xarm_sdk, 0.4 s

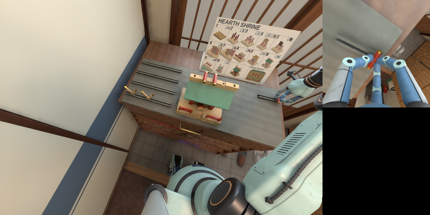R 559 -340 42, 1 0 -100, 0 -100 0, 6, tips 0 -16 146, 5 7 144, -6 6 144. Base. Camera 30 228 641, 40 12 -91, 30 -95 0
arm.set_servo_cartesian([559.0, -340.0, 42.3, 180.0, -0.6, -0.2])
arm.set_gripper_position(38)
arm.move_thumb(0.0, -16.1, 146.0)
arm.move_index(5.2, 6.5, 143.7)
arm.move_middle(-6.5, 6.3, 143.6)
base.move(0.0, 0.0, 0.0)

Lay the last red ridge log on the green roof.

arm.set_servo_cartesian([555.4, -331.6, 62.4, 180.0, -0.6, -0.2])
arm.set_gripper_position(0)
arm.move_thumb(0.0, -0.4, 137.8)
arm.move_index(-7.5, -4.3, 134.1)
arm.move_middle(5.3, -3.6, 134.5)
base.move(0.0, 0.2, 0.0)
